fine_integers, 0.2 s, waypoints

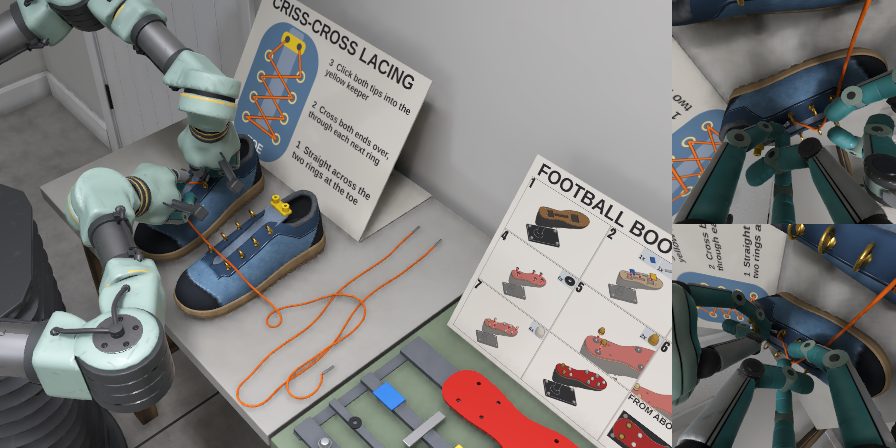R 479 63 121, 50 65 -57, -71 -7 -70, 18, tips 0 24 115, 12 7 146, -12 7 146. L 522 98 117, -5 40 -92, -70 -67 -26, 12, tips 0 -28 101, 4 -6 145, -5 -5 145. Base. Camera 461 -954 1000, 18 69 -70, 97 -26 0
47918,6334,12092,-17918,12304,-582,1843,0,2394,11467,1221,700,14638,-1175,691,14622,52190,9844,11665,-25660,10262,2756,1225,0,-2835,10138,430,-566,14469,-512,-466,14500,0,0,0

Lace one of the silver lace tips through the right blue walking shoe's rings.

47927,6344,12073,-17921,12308,-579,1817,0,2383,11472,1205,703,14640,-1237,718,14619,53062,9248,12020,-24515,11309,2612,2301,0,-2826,10145,-1491,-292,13232,1453,-169,13256,-1,-16,-1
